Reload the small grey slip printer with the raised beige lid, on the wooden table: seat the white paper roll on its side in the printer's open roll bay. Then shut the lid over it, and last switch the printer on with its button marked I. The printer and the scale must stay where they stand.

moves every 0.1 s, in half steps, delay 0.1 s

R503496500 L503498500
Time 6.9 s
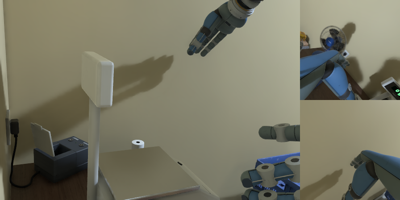C515 R547523527445582514522497598154t526483696i537667699m507668700r478668694e649393458 L555553360417532546545488589153t526517696i537333699m507332700r478331694e634433330

Ri499500500m500497500
Ri496500500m500469498r500484502 L503496500
Ri493500499m501431477r500434490
Ri492500499m503415440r502407454
Ri494501499m503440433r504422417
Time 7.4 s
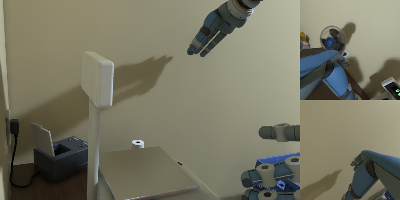C515 R547523527445582514522498598140t526483696i533666698m507630695r478642695e649393458 L555553360417532546545488589153t526517696i537333699m507332700r478331694e634433330

Rm503475453r504465427
Ri499500500m501494482
Rm500498490r500500489
Rt500501500i500499500
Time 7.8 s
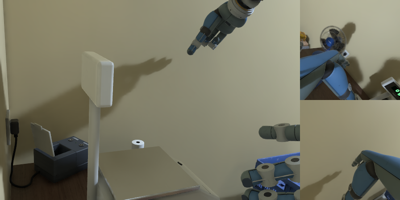C515 R547523527445582514522498598111t527482696i527668697m511570627r482564609e649393459 L555553360417532546545488589153t526517696i537333699m507332700r478331694e634433330

R500500497502498499500t500509502i499491503m500500495
R498504494502496499500t500514502i499486502e478500508
R489512491503492495500t500514501i500482501e463496521
R480522489506486489500i500488500e449498523
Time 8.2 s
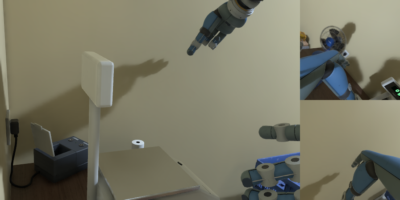C515 R546523527445583514521497598099t526489698i526658700m510570620r481564607e649393458 L555553360417532546545488589153t526517696i537333699m507332700r478331694e634433330

R467534483510478484500i500489500
R456544477513472478500t500500498i500487500
R448552471516468476500t500503498i500488500 L502498499
R443558468516464473500t500510500i500489500
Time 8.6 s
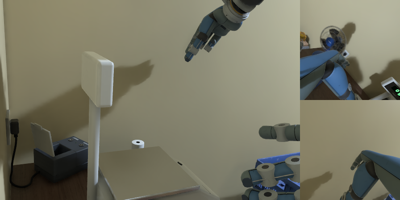C515 R542528525451586513511492599080t527499698i527640700m510570620r481564607e641393461 L555553360417532546545488589153t526517696i537333699m507332700r478331694e634433330

R441564466516464473500t500512500i500495500
R441568466515464474500t500512500i500495500
R441572466512466477500t500511500i500496500e400548470
R443578465509468479500t500511500i500497500e400554467
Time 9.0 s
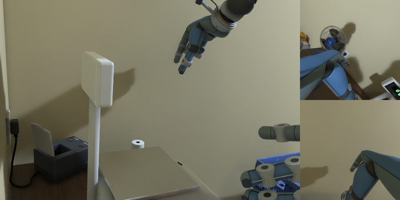C515 R533539520462592512490483598063t527511698i527630700m510570620r481564607e627397459 L555553360417532546545488589153t526517696i537333699m507332700r478331694e634433330

R443582465507470483500t500502500i500495500m500500499r500500499e400558470
R446588465504474486500t500511500i501486499m500500496r500501496e392554501
R447594466499478490500t500501500i500499500m500500501r500501500e390556516
R447600466496480493500t500502500i500505500m500500502r500500502e390562516
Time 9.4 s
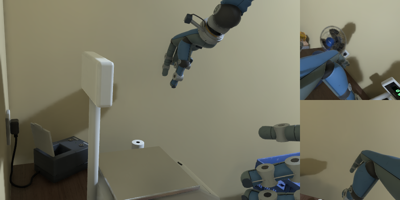C515 R524552515471595511472481594050t527520698i527622700m510570618r481565605e612405456 L555553360417532546545488589153t526517696i537333699m507332700r478331694e634433330

R447606466492484497500e392570509
R450612467489488499500e392578509
R451616465484490503500e389582522
R454624466481494506500e385588539
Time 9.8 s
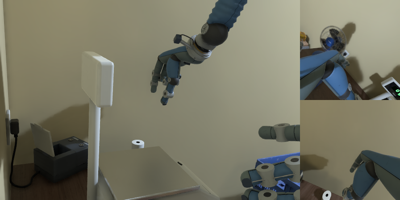C515 R515569510475597506463485592050t527522698i527627700m510570620r481565607e596414459 L555553360417532546545488589153t526517696i537333699m507332700r478331694e634433330

R456624467478496508500
R460620469479500510500
R464604473479500510500
R472588477481502509500
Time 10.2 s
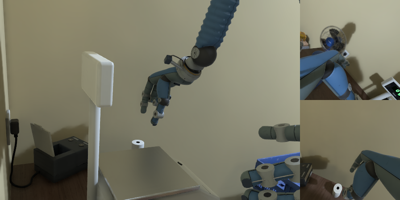C515 R507588504473596496460493592050t527522698i527627700m510570620r481565607e579427466 L555553360417532546545488589153t526517696i537333699m507332700r478331694e634433330

R480564483485502507500
R485544489490500506500
R493524492
hold
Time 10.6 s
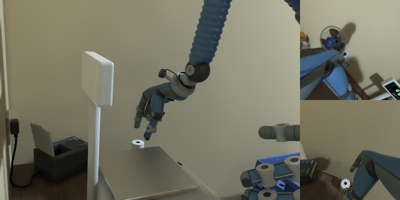C515 R503601501469594488461499592050t527522698i527627700m510570620r481565607e569436474 L555553360417532546545488589153t526517696i537333699m507332700r478331694e634433330

R500500497498500501500
hold
hold
hold
hold
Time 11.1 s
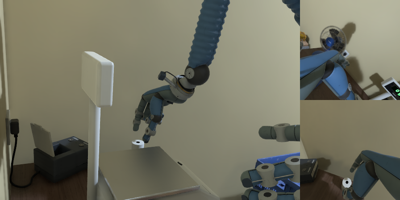C515 R502603500468594487461500592050t527522698i527627700m510570620r481565607e568438476 L555553360417532546545488589153t526517696i537333699m507332700r478331694e634433330

hold
hold
R506494500
R506492500
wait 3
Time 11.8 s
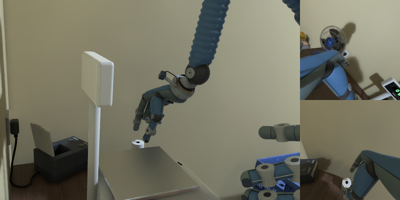C515 R503602500468594487461500592050t527522698i527627700m510570620r481565607e568437476 L555553360417532546545488589153t526517696i537333699m507332700r478331694e634433330

hold
R502504499t500506500i500495500
R499514498
R496532498t500506500
R493544498t500501500i500499500
R493552498t500503500i500496500m500500498r500500498
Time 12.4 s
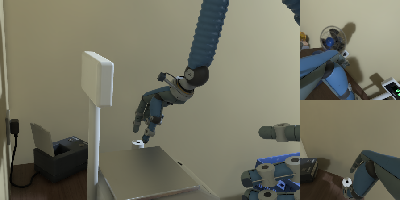C515 R502604500468594487461500592043t527528698i527623700m510570620r481565607e567439476 L555553360417532546545488589153t526517696i537333699m507332700r478331694e634433330

R493550498i499497500m500500499r500500499
R496538498t499507500i499496500m500500501
R499526498t500507500i500496500m500500501r500500501
Rt500507500i500495500
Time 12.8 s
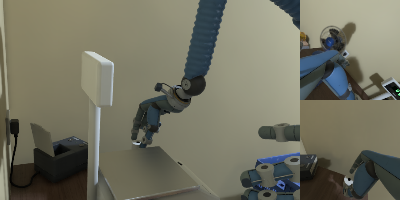C515 R500613500469594487461500592038t527531698i526620700m511570619r481565606e562447476 L555553360417532546545488589153t526517696i537333699m507332700r478331694e634433330

Rt500507500i500495500
Rt500507500i500495500
R503498500t500506500i501495500
Rt500499500i500495500
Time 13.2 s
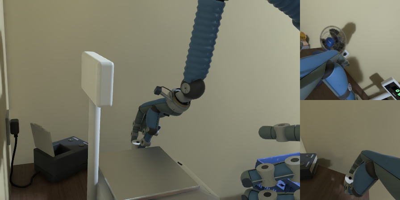C515 R500615500468594487461500592026t526540698i527615700m511570619r481565607e561449476 L555553360417532546545488589153t526517696i537333699m507332700r478331694e634433330

Rt500500499i500499500
R503496500t500504499i500497499m500500499r500500499
R506492500497500505500t500509498i500495499m500500495r500500495
R510488502493498514500t501510498i501493498m500499495
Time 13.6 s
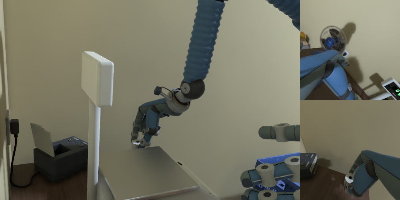C515 R500615500468594487461500592023t526542698i527612700m511570619r481565606e561449476 L555553360417532546545488589153t526517696i537333699m507332700r478331694e634433330

R515484503488494523500i501493499m500499495r500500495
R518482503483490533500m500500495r500500495
R520488499479490540500t501507499m500500495
R519496497474488544500m500500495r500501496
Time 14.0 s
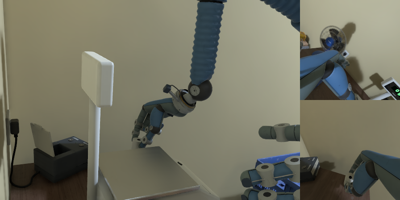C515 R501613500458589481458500591021t527544697i528613700m511569611r481565599e560449485 L555553360417532546545488588153t526517696i537333699m507332700r478331694e634433330

R519502494473488545500m500500495r500501496
R519506494473488545500
R520508496473488545500m500500495r500501496
R521510497473488545500
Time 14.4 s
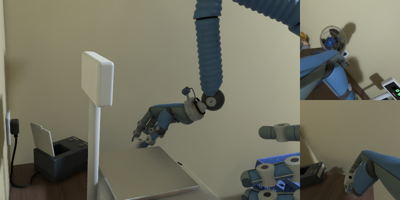C515 R503613499441574468453500588022t527543698i528612700m511569606r481566594e554461500 L555553360417532546545488589153t526517696i537333699m507332700r478331694e634433330

R521512500474490541500m500501497r500502497
R524514503478490535500m500502498r500502498
R526514509483494526500
R532516515489496518500
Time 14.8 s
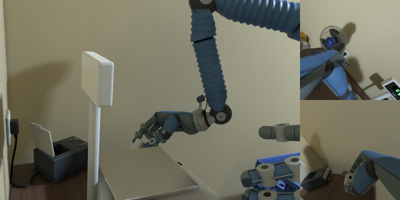C515 R505614498429556456448500585022t527543698i528612700m511571602r481568591e550479509 L555553360417532546545488589153t526517696i537333699m507332700r478331694e634433330

R533518517e495558510
R534520518e497548503
R531524518
R529528515t500505499i500494499m500501500
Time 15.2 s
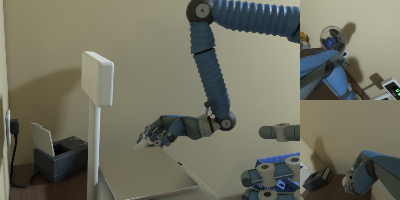C515 R510617501426550454447500585023t527543698i528612700m511571601r481569590e549489511 L555553360417532546545488589153t526517696i537333699m507332700r478331694e634433330

R522526510t500502500i500498500m500501500
R517518507t500499500i500501500m500499500
R510508505t500498500i500502500m500499500
Rt500497500i500503500
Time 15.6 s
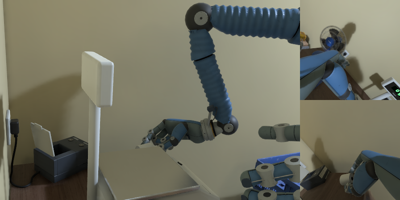C515 R513621503427550454447500585024t527542698i527614700m511571601r481569590e549495512 L555553360417532546545488589153t526517696i537333699m507332700r478331694e634433330

R503498500500500500500t500496500i500504500
Rt500493500m500499508r500498507
Rt500494500i499500500m500499509r500496510
Rm500501511r500496511
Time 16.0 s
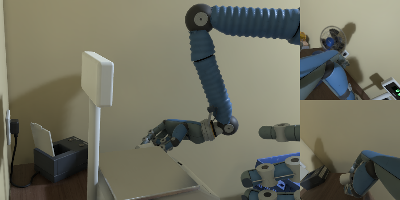C515 R513621503427550454447500585032t527536698i527618700m511570606r481567594e549496512 L555553360417532546545488589153t526517696i537333699m507332700r478331694e634433330

R503494500t500495500i500502500m500500510r500500504
R502484499500502500500t500488500i500510500m500500504r500500505
R500470497502506499500m500500504r500500506
R498448494502514496500t500493500m500500503r500500506
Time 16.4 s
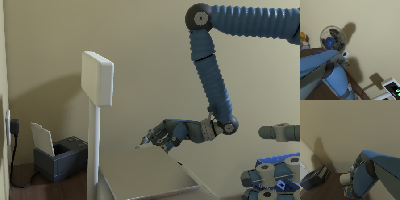C515 R513621503426550454447500585044t526527698i527623700m511570616r481565603e549495512 L555553360417532546545488589153t526517696i537333699m507332700r478331694e634433330

R496434493503520495500r500500502
R495436491503528492500m500500502
R496448490504534489500
R494464487504540489500
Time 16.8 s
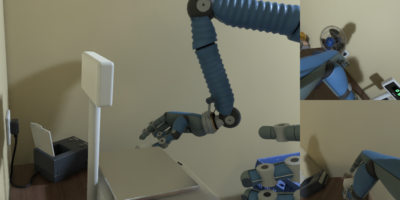C515 R512612503424553463457501590050t526523698i526627700m511570619r481564607e550485513 L555553360417532546545488589153t526517696i537333699m507332700r478331694e634433330

R495478485502544487500
R494486484502546487500
R494488484501546486500
R494490484501546486500
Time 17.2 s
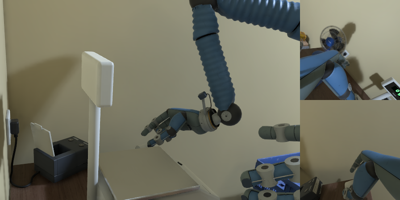C515 R510609502421559483480501598050t526523698i526627700m511570620r482564607e550477511 L555553360417532546545488589153t526517696i537333699m507332700r478331694e634433330

R493488482500546484500
R491490484500546484500
R491490484500548484500
R493492485498548486500
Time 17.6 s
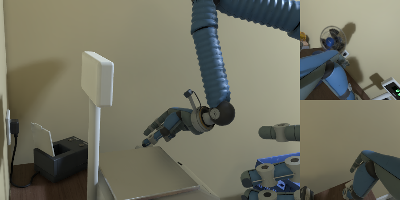C515 R509608501424565504506501600050t526523698i526627700m511570620r482564607e551474508 L555553360417532546545488589153t526517696i537333699m507332700r478331694e634433330

R494492487497546484500
R495494488495546485500
R495494491493546485500
R495496491491546487500
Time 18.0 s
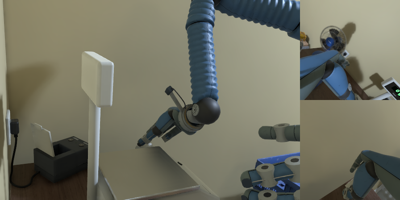C515 R508608501434571522532501595050t526523698i526627700m511570620r482564607e551474506 L555553360417532546545488589153t526517696i537333699m507332700r478331694e634433330

R495496494490546488500
R493496492490546488500
R495496494490546488500
R495494494490546488500
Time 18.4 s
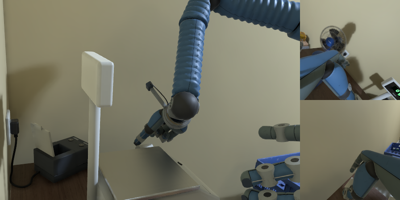C515 R508608500447577534556502583050t526523698i526627700m511570620r482564607e550476506 L555553360417532546545488589153t526517696i537333699m507332700r478331694e634433330

R495494494491546489500
R495494494491544489500
R495496494491540489500
R497498497493532492500
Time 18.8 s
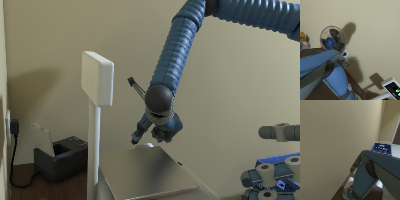C515 R508608500462582542576501565050t526523698i526627700m511570620r482564607e550480507 L555553360417532546545488589153t526517696i537333699m507332700r478331694e634433330

R496496498495522494500
R500496500496512498500
hold
hold
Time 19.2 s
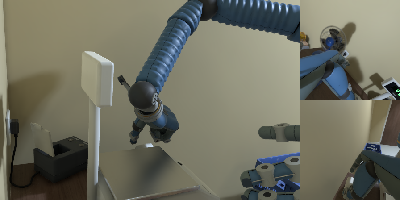C515 R507608500471585544584499555050t526523698i526627700m511570620r482564607e549483507 L555553360417532546545488589153t526517696i537333699m507332700r478331694e634433330

hold
R502504499501500502500t500501500
R502512499t500505500i500496500m500500499r500500499
R502524499t500502500i500498500m499500500r500500499
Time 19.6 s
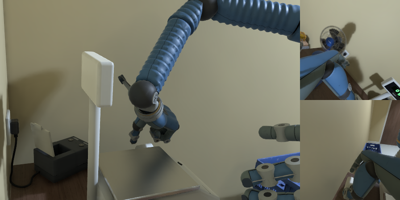C515 R507609500471585544584500555049t526523698i526627700m511570620r482564607e549483508 L555553360417532546545488589153t526517696i537333699m507332700r478331694e634433330

R502532499t500504500i500497500m500500499
R503532500t500503500i500497500m500500501r500500501
R503526500t500505500i500495500
Rt500505500i500495500
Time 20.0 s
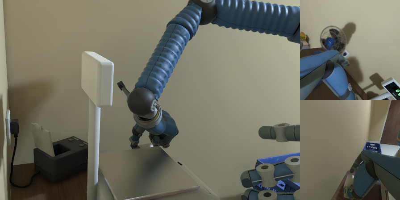C515 R507614500471585545584500555043t527528698i527623700m511570619r482564606e549487506 L555553360417532546545488589153t526517696i537333699m507332700r478331694e634433330

Rt500505500i500495500
Rt500506500i500495500
Rt500506500i500495500
Rt500506500i500494500
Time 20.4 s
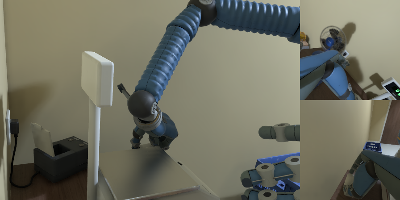C515 R507615500471585545584500555033t527534698i527617700m511570620r482564607e549488505 L555553360417532546545488589153t526517696i537333699m507332700r478331694e634433330

Rt500502500i500498500
Rt500505499i500495499m500500498r500500498
R502488499500496500500t501508498i501492498m500499495r500500495
R499478496500490500500t501509498i501491498m500499495
R493458492500478500500t501509499i501491499m500499495r500500495
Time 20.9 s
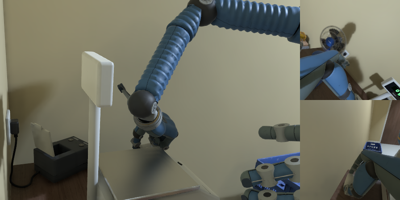C515 R507615500470585544583500556030t526536698i527615700m511569616r482564603e549488505 L555553360417532546545488589153t526517696i537333699m507332700r478331694e634433330

R489442491501466502500i501491499m500500495r500500495
R482430489503458503500m500500495
R477428486504454505500m500500495r500501496
R470430481505452506500m500500495r500501496
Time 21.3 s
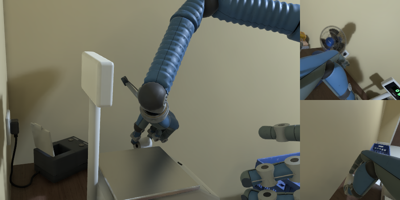C515 R504607498462584538572501570030t526536698i527615700m511569610r482565598e550480507 L555553360417532546545488588153t526517696i537333699m507332700r478331694e634433330

R465436478506452510500m500500495r500501496
R462440477509452513500m500501495r500501496
R458444476509454516500
R458446476509454516500m500502498r500502497
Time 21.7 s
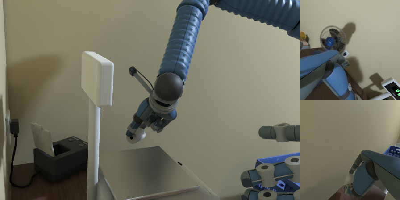C515 R497598494448581528550502586030t526536698i527615700m511570603r481566593e552470508 L555553360417532546545488589153t526517696i537333699m507332700r478331694e634433330

R455448475507454518500m500502498
R452452475507454515500
R450458472506452513500
R445464471506452510500
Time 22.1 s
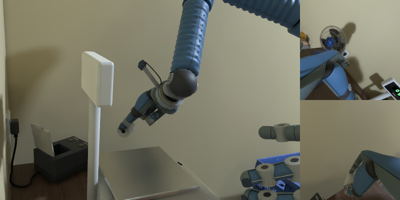C515 R489590490436575516526502596031t526536698i527615700m511572601r481568590e554463507 L555553360417532546545488588153t526517696i537333699m507332700r478331694e634433330

R440470467505452509500
R436476468505452506500
R430482465504452502500
R427490465504450499500
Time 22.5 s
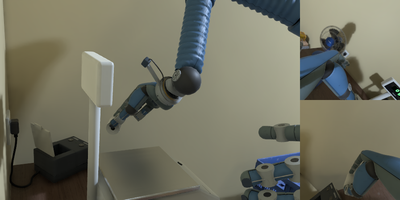C515 R478586484431572501500499600031t526536698i527615700m511572601r481568590e555459509 L555553360417532546545488589153t526517696i537333699m507332700r478331694e634433330

R422494462503450497500
R419498462503450495500e501508528
R415500460503450495500
R415502460503450492500
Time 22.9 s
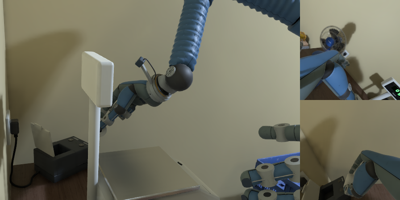C515 R466586477435574484473498596031t526536698i527615700m511572601r481568590e556457512 L555553360417532546545488589153t526517696i537333699m507332700r478331694e634433330

R412504460502448493500
R412502457502448493500
R412502460503448495500
R413502461503450495500
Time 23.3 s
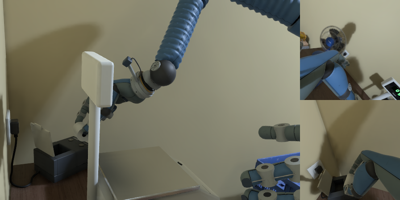C515 R452588470446578468448498585031t526536698i527615700m511572601r481568590e557458517 L555553360417532546545488589153t526517696i537333699m507332700r478331694e634433330

R416502461503452495500
R426500466503458495500
R437498470502466496500
R455496478502476499500
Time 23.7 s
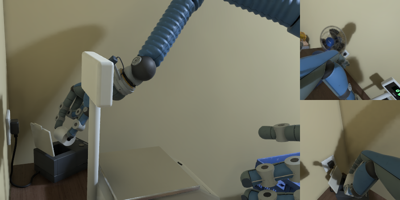C515 R440590463459581457427500569031t526536698i527615700m511572601r481568590e556461517 L555553360417532546545488589153t526517696i537333699m507332700r478331694e634433330

R470496484500484500500
hold
hold
hold
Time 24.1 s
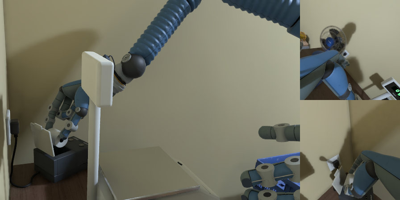C515 R435590461465581454421501561031t526536698i527615700m511572601r481568590e555463516 L555553360417532546545488589153t526517696i537333699m507332700r478331694e634433330

hold
hold
R503500500
R503508500
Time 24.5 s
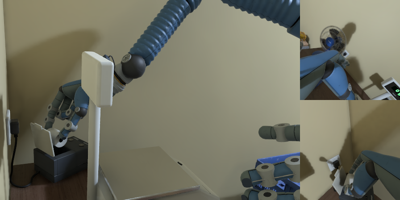C515 R435590461464581454421500562031t526536698i527615700m511572601r481568590e555463516 L555553360417532546545488589153t526517696i537333699m507332700r478331694e634433330

R503518500
R503528500
R503532500501500502500
R501534502
